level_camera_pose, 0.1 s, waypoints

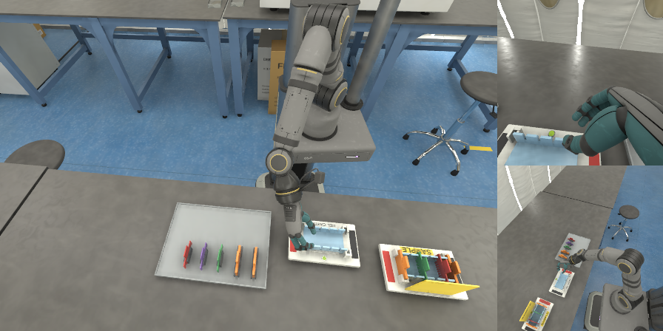R 144 632 233, 59 78 -18, -38 8 -92, 23, tips 13 22 104, 18 57 105, 4 58 105. Camera 1576, -2 81 59, 100 2 0
R536658308559578482462508408023t500500500i500500500m500500500

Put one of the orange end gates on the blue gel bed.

R532657307554581477449510415025t500498500i500501501m500498500
